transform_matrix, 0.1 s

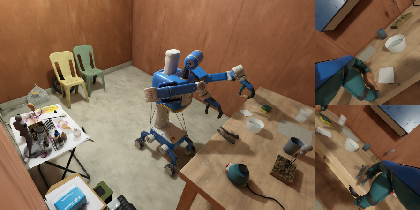R 467 -226 366, 17 4 -98, 97 17 18, 70, tips 15 4 124, 24 89 125, 6 89 125. L 540 195 385, 14 1 -99, -99 -8 -14, 60, tips 15 -9 124, 21 -82 125, 4 -85 125. Base. Camera 752 -1234 1085, -50 64 -59, 73 67 11
right matrix: -0.169 0.970 0.172 0.467 0.986 0.166 0.036 -0.226 0.006 0.176 -0.984 0.366; gripper: 0.070; thumb: 0.015 0.004 0.124; index: 0.024 0.089 0.125; middle: 0.006 0.089 0.125
left matrix: 0.085 -0.986 0.144 0.540 -0.996 -0.085 0.008 0.195 0.004 -0.144 -0.990 0.385; gripper: 0.060; thumb: 0.015 -0.009 0.124; index: 0.021 -0.082 0.125; middle: 0.004 -0.085 0.125
base: 0.000 0.000 0.000

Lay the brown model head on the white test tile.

right matrix: -0.170 0.970 0.172 0.467 0.985 0.166 0.034 -0.225 0.005 0.175 -0.985 0.366; thumb: 0.015 0.005 0.124; index: 0.024 0.090 0.125
left matrix: 0.086 -0.986 0.143 0.540 -0.996 -0.085 0.007 0.197 0.006 -0.143 -0.990 0.385; gripper: 0.045; thumb: 0.016 -0.026 0.123; index: 0.019 -0.072 0.124; middle: 0.005 -0.079 0.124
